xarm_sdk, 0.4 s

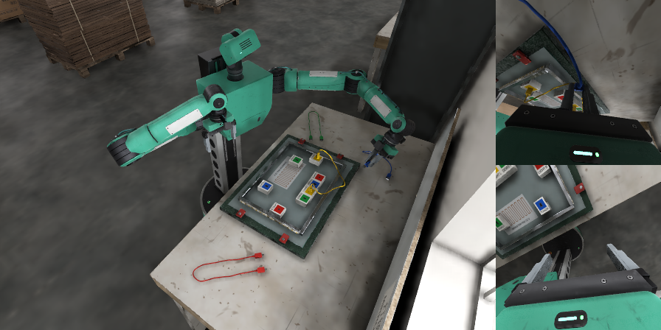R 333 -277 299, 0 0 -100, 0 -100 0, 110. L 693 278 108, -17 -45 -88, 93 -37 1, 17. Base. Camera 1093 -696 1053, -56 41 -72, 61 79 -3
right.set_servo_cartesian([333.4, -277.0, 298.7, 179.9, 0.1, 0.0])
right.set_gripper_position(850)
left.set_servo_cartesian([693.4, 278.1, 108.4, 179.5, 28.5, 67.9])
left.set_gripper_position(130)
base.move(0.0, 0.0, 0.0)

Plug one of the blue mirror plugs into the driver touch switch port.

right.set_servo_cartesian([333.3, -277.3, 298.7, 180.0, 0.1, 0.0])
left.set_servo_cartesian([682.8, 251.8, 128.7, 179.8, 21.3, 51.9])
left.set_gripper_position(0)
base.move(0.0, 0.1, 0.0)
